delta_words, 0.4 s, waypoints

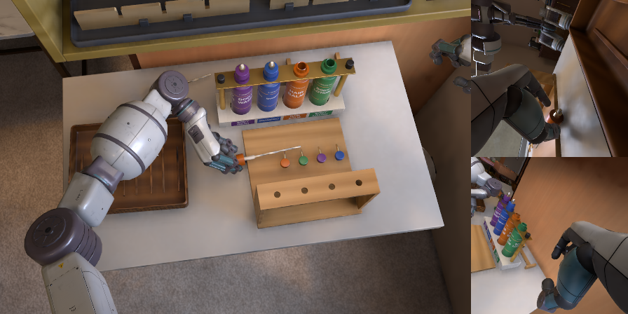R 483 926 540, -23 95 21, -72 -31 62, 28, tips 24 24 133, 25 91 135, 9 54 93. L -7 1157 411, 69 72 -5, -21 26 94, 24, tips 22 -27 154, 22 -90 155, 8 -54 92. Base. Camera 1195, 0 94 34, 100 0 0

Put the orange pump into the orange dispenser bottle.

R right 0 tipnear 1 open 1t500500500i500500500m500500500 L right 12 down 12 near 1 tipaway 1 close 1t500500500i500500500m500500500 B500501500
